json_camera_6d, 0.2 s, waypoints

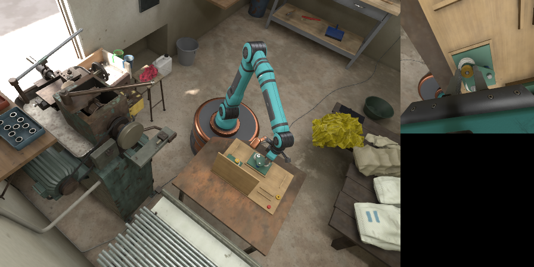R 403 158 1419, -13 56 82, -64 58 -50, 27. Base. Camera 2077, 13 -56 -82
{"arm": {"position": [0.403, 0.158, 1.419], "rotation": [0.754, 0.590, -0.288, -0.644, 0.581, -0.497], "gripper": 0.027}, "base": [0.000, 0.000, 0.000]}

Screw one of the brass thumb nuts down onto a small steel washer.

{"arm": {"position": [0.403, 0.159, 1.418], "rotation": [0.458, 0.765, -0.452, -0.880, 0.318, -0.353], "gripper": 0.000}, "base": [-0.001, 0.001, 0.000]}
